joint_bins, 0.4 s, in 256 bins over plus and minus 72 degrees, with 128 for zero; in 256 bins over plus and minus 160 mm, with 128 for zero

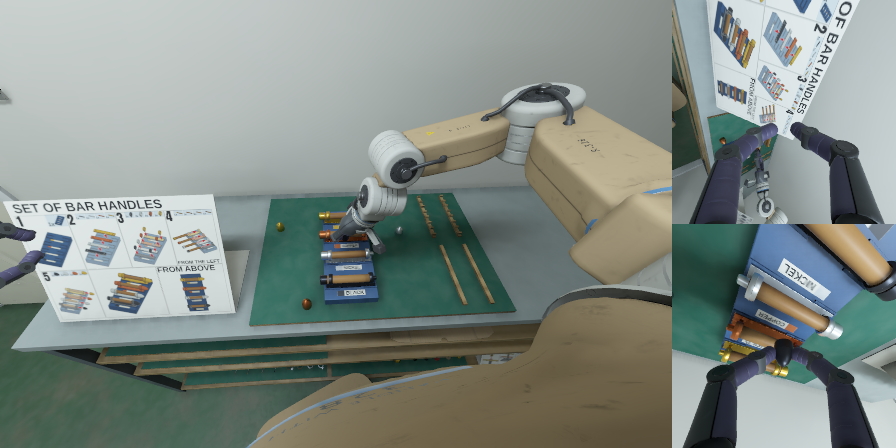R joints 88 39 -104 113 -65 -32 64, 440 -233 909, 43 5 -90, -11 99 0, 15, tips 0 -17 145, 0 15 146. L joints 121 71 -108 119 -46 7 -47, 463 273 1129, 55 -51 -67, 77 0 64, 14, tips 0 16 146, 0 -15 147. Torso joints 545. Base. Head -26 49. Camera 89 -33 1412, 59 -29 -75, -44 -90 0

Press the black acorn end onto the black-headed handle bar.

129 130 128 133 126 127 132 1 128 128 128 128 128 128 126 127 128 131 130 124 130 14 128 125 128 128 132 128 128 128 128 128 128 128
